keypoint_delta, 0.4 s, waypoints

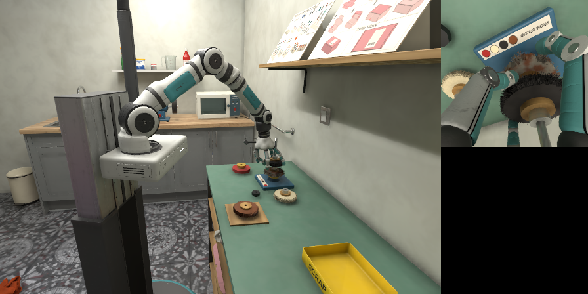R 237 467 1197, 10 99 3, 94 -11 31, 114, tips 0 -5 144, 51 -17 147, 57 76 144, -58 76 143, -51 -17 147. Base. Camera 1413, 0 30 95, 100 0 0

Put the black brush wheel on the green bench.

R497337499514498505486501496t500502499i500500500m492495503r508497503l500500500 B500500500
